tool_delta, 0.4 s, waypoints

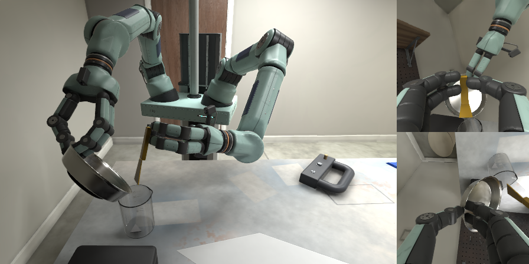R -245 201 366, -8 70 -71, 100 6 -5, 0, tips 0 -11 176, 15 10 177, -15 12 178. L -102 185 401, -85 -33 -41, -50 22 84, 9, tips 0 18 158, 15 -13 160, -15 -14 160. Camera 411, 0 42 91, 100 0 0

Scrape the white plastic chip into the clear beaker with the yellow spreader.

R499500498500499501501t500523488i500479490m500469481 L504500499500500500491t500482487i500513492m500513492
